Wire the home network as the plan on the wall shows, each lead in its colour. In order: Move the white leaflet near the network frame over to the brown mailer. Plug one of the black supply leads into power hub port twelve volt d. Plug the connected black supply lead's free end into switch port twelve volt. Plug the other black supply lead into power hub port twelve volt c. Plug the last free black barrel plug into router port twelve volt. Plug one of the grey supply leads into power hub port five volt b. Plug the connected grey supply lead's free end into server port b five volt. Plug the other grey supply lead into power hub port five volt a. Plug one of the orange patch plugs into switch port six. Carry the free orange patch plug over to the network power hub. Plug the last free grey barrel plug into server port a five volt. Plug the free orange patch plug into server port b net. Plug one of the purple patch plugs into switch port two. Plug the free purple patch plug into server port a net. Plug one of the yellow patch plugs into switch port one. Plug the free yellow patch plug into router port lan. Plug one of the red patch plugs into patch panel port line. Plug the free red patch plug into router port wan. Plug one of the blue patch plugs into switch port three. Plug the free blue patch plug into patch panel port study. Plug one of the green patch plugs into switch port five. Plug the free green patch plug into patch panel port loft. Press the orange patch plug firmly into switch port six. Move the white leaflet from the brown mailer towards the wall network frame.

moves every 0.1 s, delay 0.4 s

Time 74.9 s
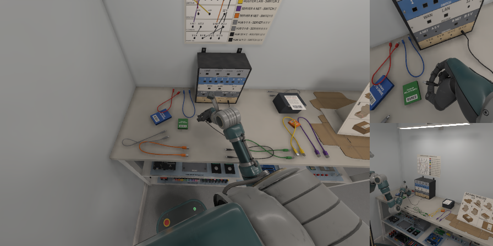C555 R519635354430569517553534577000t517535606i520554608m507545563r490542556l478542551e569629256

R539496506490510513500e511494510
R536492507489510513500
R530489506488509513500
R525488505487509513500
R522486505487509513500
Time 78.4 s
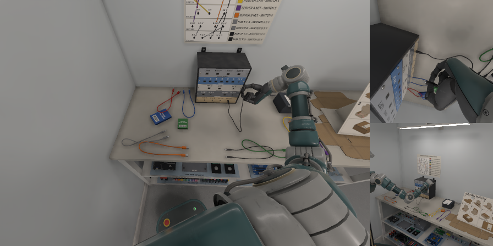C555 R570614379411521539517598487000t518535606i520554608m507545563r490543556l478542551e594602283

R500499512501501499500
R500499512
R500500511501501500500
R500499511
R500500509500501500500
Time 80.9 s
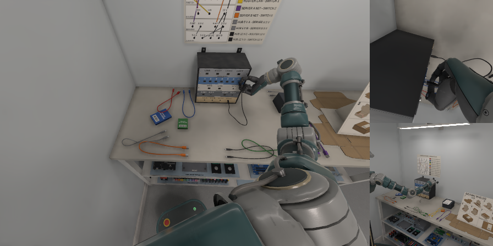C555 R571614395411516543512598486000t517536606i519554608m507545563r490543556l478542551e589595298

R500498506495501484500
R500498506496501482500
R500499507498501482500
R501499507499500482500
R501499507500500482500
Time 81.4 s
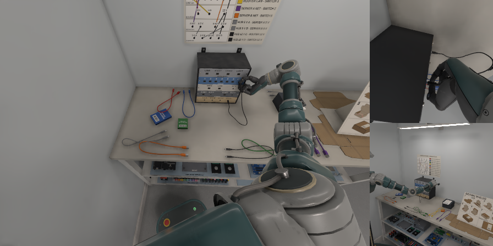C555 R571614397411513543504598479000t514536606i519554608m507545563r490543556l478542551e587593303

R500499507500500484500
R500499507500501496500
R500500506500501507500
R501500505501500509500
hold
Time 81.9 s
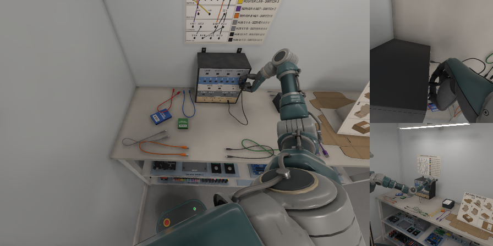C555 R572614398419541542534591476000t512537606i519554608m507545563r490543556l478542551e589590304

hold
R500500504501500501500
R500500502505499505500
R500501500510498509500
R499501499510498509500
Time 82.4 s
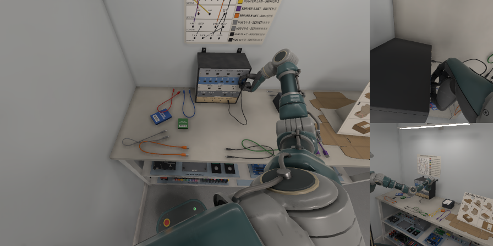C555 R572614399417536542529593477000t512537606i519554608m507545563r490543556l478542551e589590304

R499500497508498507500t506519488i504482487
Rt502507496i502493496
Rt499500500i500501500
Rt499499500i499501500
Rt499498500i499502500
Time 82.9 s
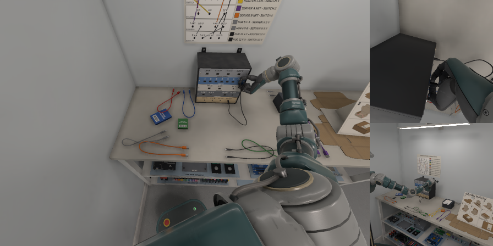C555 R571614398413523544519597488000t513537606i519554608m507545563r490543556l478542551e589594300

R498499498t500498499i500502500
Rt501495499i499507499m500499502r500499501l500499501
Rt503494501i499510499m500499506r500499502l501499504
Rt504497501i499506500r500498506l501499503
Rt503500500m500500506r500499504l501498503
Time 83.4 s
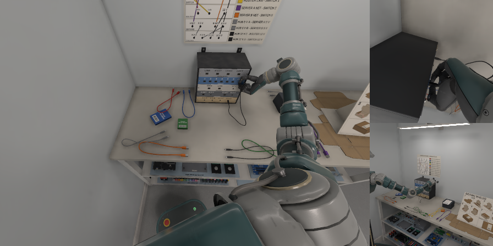C555 R571614397412520544517598490002t512534606i519556609m507545563r490543556l478542551e589595298

R500499498i500499500m500500506r500499506l501498503
R503499495t501501500r500499505
R507497492r500499503l500500502
R509496486m500500501r500500502
R509496482l500500502
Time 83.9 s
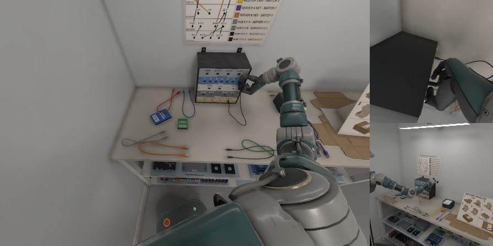C555 R571614397412520544517598490010t516529606i518565608m507544570r490541561l479539555e589595298

R507498478
R504498476e511505479
R502498475l500501501
R501498475
R501499479
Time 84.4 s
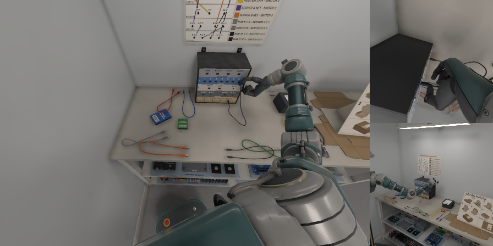C555 R575613392412520544517598490009t517530606i518564608m507544574r490540566l479538559e592596294

R500499484
R500499491
hold
hold
hold
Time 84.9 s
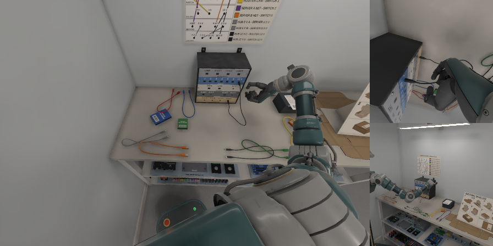C555 R576613381412520544517598490009t517530606i518564608m507544574r490540566l478539560e596600283

hold
R498499491504497498500t501498500i500501500
R497499483507493495500
R496499475510490493500t500499500
R496498472511489492500
R496499470512488491500
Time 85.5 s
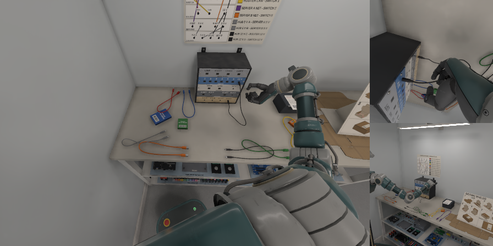C555 R576613379412520543517598490009t517530606i518564608m507544574r490540566l478539560e596600282

R496500469512487491500
R496502469512487491500
R495504470512487491500
R496505471512488491500
R496507472512488491500
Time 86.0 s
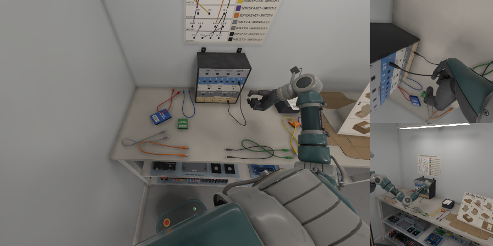C555 R574613366408525531530594513011t517529606i518565608m507544574r490540566l478539560e598605271

R497510474511488490500
R497512475511489489500
R497514476511489488500
R497516476511489488500
R497517477512489489500
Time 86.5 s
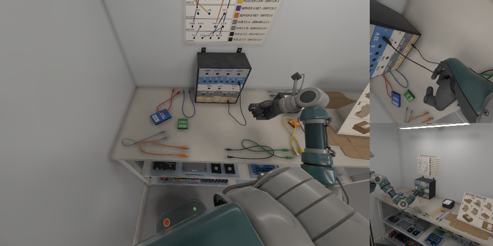C555 R573616351408535517539583540011t517529606i518565608m507544574r490540566l478539560e596610257

R497517477512489489500
R496516477511489489500
R495514477511489489500
R494512477511489489500
R493511478511488489500
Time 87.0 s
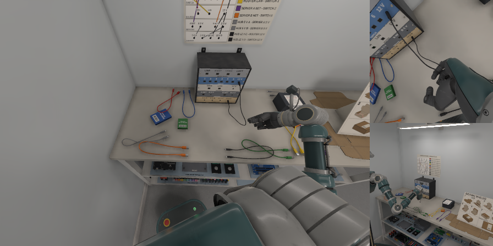C555 R572625339414550509544564563011t517529606i518565608m507544574r490540566l478539560e593614243

R492509479510487490500
R492508479510487490500
R491507479510487490500
R491507479510487490500
R490505479510487491500
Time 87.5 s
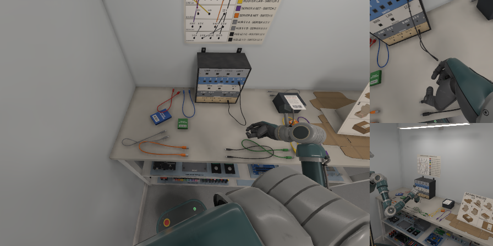C555 R570632328424565504539541582011t517529606i518565608m507544574r490540566l478539560e587616228

R490505480510487491500
R490504481510486490500
R490504482510486490500
R491506483510487491500
R493509485509489492500
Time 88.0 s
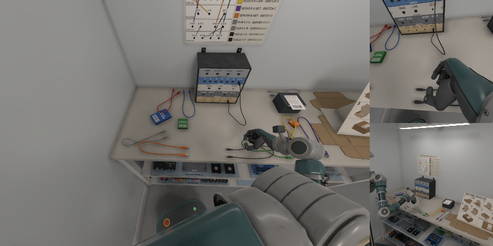C555 R566636317436577500524520595011t517529606i518565608m507544574r490540566l478539560e581614215

R494517489505493495500
R495523493502497498500
R497524496
R499518499
R499510500
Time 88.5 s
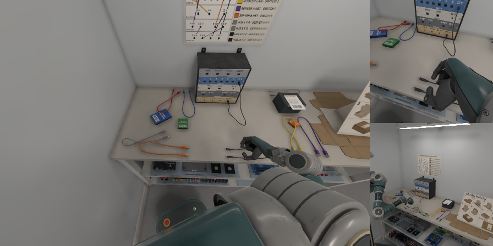C555 R563639309449586502504500600011t517529606i518565608m507544574r490540566l478539560e575611204

hold
hold
hold
hold
R499500501
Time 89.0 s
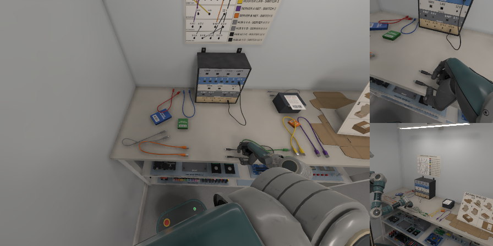C555 R562648307450586502503500600011t517529606i518565608m507544574r490540566l478539560e571612202

R499500502
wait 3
Rt499494501i499505500
Rt499489502i499511500
Rt498486504i498515504
Rt497485510i498517512
Rt499486514i499517516
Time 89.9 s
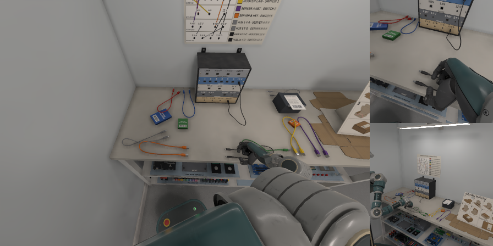C555 R562648307450586502503500600011t517529606i518565608m507544574r490540566l478539560e571612202

Rt503487512
Rt501492506i500504504
Rt501497502
Rt498499500
Rt499499500
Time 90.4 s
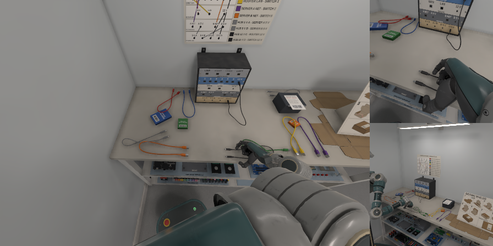C555 R562648307450586502503500600043t515508618i515589621m507544574r490540566l478539560e571612202

hold
hold
hold
hold
R492499495497501500500
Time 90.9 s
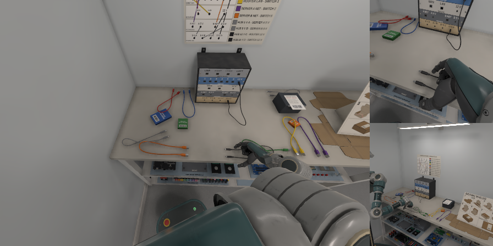C555 R562648307450586502503500600054t515500624i515593625m507544574r490540566l478539560e571612202

R485498489493501501500
R480498485491502501500
R481500486492502501500
R487505490495501501500
R494509497
R499509503499500500500
R500506507
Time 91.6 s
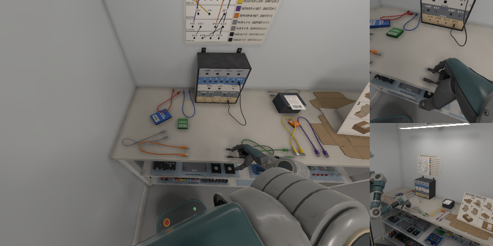C555 R556648303449586495505509599054t515500624i515593625m507544574r490540566l478539560e571611200

R500503511
R499501513e512501511
R499500511e516498510
R500500508e515496507
Re508498504
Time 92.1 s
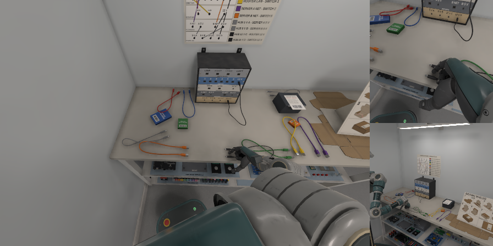C555 R554651303448585492506512599054t515500624i515593625m507544574r490540566l478539560e569612200

R499500502501500500500t500503500i500497499
R497500502504500499500t500506497i500491490e501497497
R497501504507500499500t500510491i501487483e501496495
R496504504508500499500t500512483i501489485e500495494
R497506504508500500500t500509486i501490493e498496494
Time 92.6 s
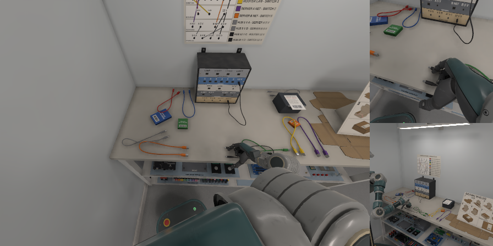C555 R554651307448585492506512599053t515500624i515593625m507544574r490540566l478539560e575612204

R497504502t501510491i501490498e498498496
R498502501t501510497e499500499
Rt502511499i501495500
Rt500503500i500498499
Rt500505498i502491496m500500498r500500498l501500498
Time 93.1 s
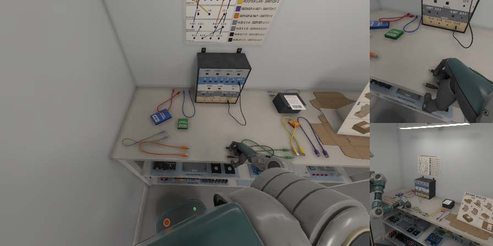C555 R553653309449586502506501600028t516516608i516574608m507544574r490540566l478539560e575610202

Rt499497500i500498500m500500501r499500500l501500500
Rt501502500
R499502500t501503499i500498500m500500501l500499500
R499506500t501513496i502488495m500500497r500500497l500500498
R499509500t500501500i500499500m499500500r501500500l500500499
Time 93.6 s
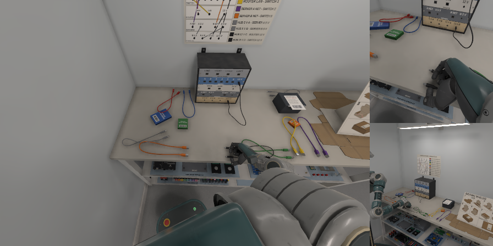C555 R553653309449586503506500600011t517527606i518563605m507544573r490540565l479539559e574610202

R499509501t500497502i499506503l500500501
R499508501m500500502e502500501
R499508500e506497501
R499506500i500501500e507496500
R499505499e504498500
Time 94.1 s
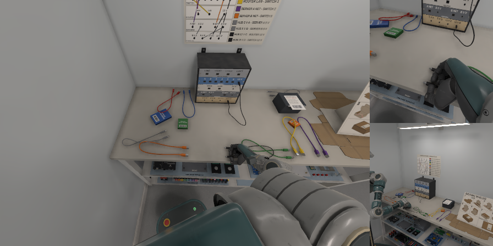C555 R553656309449586503506500600004t518532605i518559606m506544573r490540565l479539558e574611202

hold
Ri499501501
Rt499499501
R499504500
R499502500t499499502
